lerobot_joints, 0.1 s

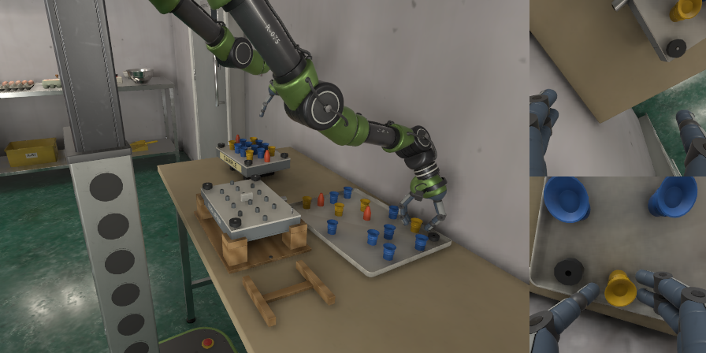R joints 4 32 43 -36 -60 -105, 654 -308 32, -3 7 -100, -42 90 8, 39, tips 0 -29 145, 12 28 147, -12 28 146. L joints 16 48 41 -35 -110 -62, 648 449 193, 0 0 -100, -77 64 1, 126, tips 0 75 145, 12 -74 147, -12 -74 147. Torso joints 797. Base. Camera -156 -851 535, 45 80 -38, 87 -49 1
{"right_j1.pos": 4.1, "right_j2.pos": 31.5, "right_j3.pos": 43.1, "right_j4.pos": -35.6, "right_j5.pos": -60.3, "right_j6.pos": -105.1, "right_grip.pos": 31, "right_thumb_x.pos": 0.0, "right_thumb_y.pos": -28.7, "right_thumb_z.pos": 145.3, "right_index_x.pos": 11.5, "right_index_y.pos": 27.8, "right_index_z.pos": 146.5, "right_middle_x.pos": -11.5, "right_middle_y.pos": 27.9, "right_middle_z.pos": 146.3, "left_j1.pos": 16.4, "left_j2.pos": 47.8, "left_j3.pos": 40.7, "left_j4.pos": -34.9, "left_j5.pos": -109.6, "left_j6.pos": -62.0, "left_grip.pos": 100, "left_thumb_x.pos": 0.0, "left_thumb_y.pos": 75.2, "left_thumb_z.pos": 145.4, "left_index_x.pos": 11.5, "left_index_y.pos": -74.1, "left_index_z.pos": 146.5, "left_middle_x.pos": -11.5, "left_middle_y.pos": -74.1, "left_middle_z.pos": 146.5, "t1.pos": 796.8, "forward.pos": 0.0, "left.pos": 0.0, "turn_left.pos": 0.0}

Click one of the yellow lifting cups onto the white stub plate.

{"right_j1.pos": 4.1, "right_j2.pos": 31.8, "right_j3.pos": 42.7, "right_j4.pos": -35.8, "right_j5.pos": -60.5, "right_j6.pos": -104.6, "right_grip.pos": 24, "right_thumb_x.pos": 0.0, "right_thumb_y.pos": -23.7, "right_thumb_z.pos": 145.3, "right_index_x.pos": 11.5, "right_index_y.pos": 22.8, "right_index_z.pos": 146.5, "right_middle_x.pos": -11.5, "right_middle_y.pos": 23.9, "right_middle_z.pos": 146.3, "left_j1.pos": 16.4, "left_j2.pos": 47.8, "left_j3.pos": 40.7, "left_j4.pos": -34.9, "left_j5.pos": -109.6, "left_j6.pos": -62.0, "left_grip.pos": 100, "left_thumb_x.pos": 0.0, "left_thumb_y.pos": 75.2, "left_thumb_z.pos": 145.4, "left_index_x.pos": 11.5, "left_index_y.pos": -74.1, "left_index_z.pos": 146.5, "left_middle_x.pos": -11.5, "left_middle_y.pos": -74.1, "left_middle_z.pos": 146.5, "t1.pos": 796.8, "forward.pos": 0.0, "left.pos": 0.0, "turn_left.pos": 0.0}
